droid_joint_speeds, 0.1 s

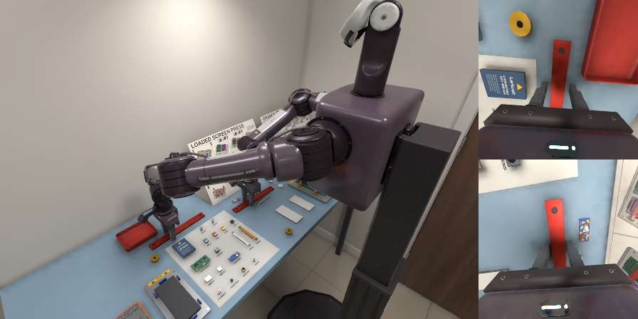R joints 81 3 -118 76 -60 -2 -102, 450 16 13, 0 0 -100, 100 -5 0, 34. L joints 76 45 -107 62 -61 3 19, 539 375 13, 0 0 -100, 100 0 0, 44. Torso joints 845. Base. Camera -162 680 774, 61 -61 -51, -71 -70 -1

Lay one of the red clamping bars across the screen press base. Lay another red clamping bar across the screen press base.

[0.00, 0.00, 0.00, 0.00, 0.00, 0.00, 0.00, 0.84, 0.00, 0.00, 0.00, 0.00, 0.00, 0.00, 0.00, 0.83, 0.000, 0.000, 0.000, 0.00]
